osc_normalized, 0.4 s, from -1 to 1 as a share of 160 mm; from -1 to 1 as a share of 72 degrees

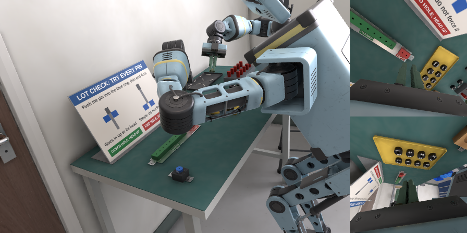R 468 -40 159, -18 68 -71, -85 -47 -24, 3. L 447 238 131, 4 -17 -99, 44 -88 17, 12. Base. Camera -161 1093 575, 56 -71 -44, -82 -55 -16

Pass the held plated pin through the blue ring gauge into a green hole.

[-0.118, 0.196, -0.077, 0.013, 0.171, -0.146, 1.00, -0.041, -0.616, 0.275, -0.209, -0.086, -0.077, 0.78, 0.000, 0.000, 0.000]
